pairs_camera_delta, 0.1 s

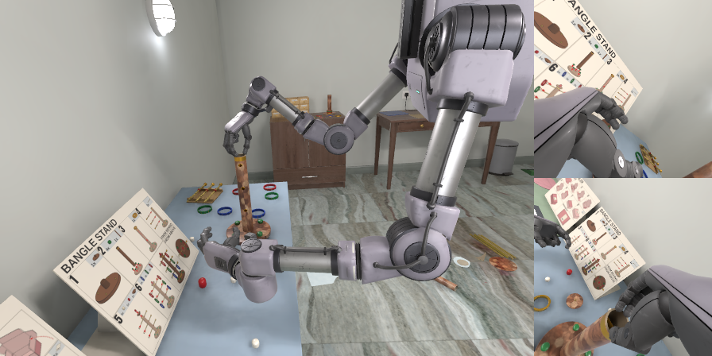R -97 -92 1047, 6 93 36, -88 22 -42, 22, tips 15 27 124, 22 64 125, 5 65 125, -11 40 66, -27 37 60. L -126 150 822, -2 -35 94, 100 -9 -2, 58, tips 15 -10 124, 24 -83 126, 5 -83 125, -11 -40 66, -27 -38 59. Base. Camera 1380, -7 -93 -36

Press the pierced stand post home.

R: position x=+9 y=+19 z=+7 rotation rx=+0.2 ry=+0.3 rz=-0.8 grip=+2 thumb thumb_x=+0 thumb_y=+0 thumb_z=+0 index index_x=+0 index_y=+2 index_z=+1 middle middle_x=+0 middle_y=+1 middle_z=+0 ring ring_x=+0 ring_y=+0 ring_z=+1 little little_x=+0 little_y=+0 little_z=+1 | L: position x=+1 y=+1 z=+0 rotation rx=+0.0 ry=+0.0 rz=-0.1 grip=-1 thumb thumb_x=+0 thumb_y=+0 thumb_z=+0 index index_x=+0 index_y=+0 index_z=+0 middle middle_x=+0 middle_y=+0 middle_z=+0 ring ring_x=+0 ring_y=+0 ring_z=+0 little little_x=+0 little_y=+0 little_z=+0 | base forward=+0 left=+0 turn_left=+0.0
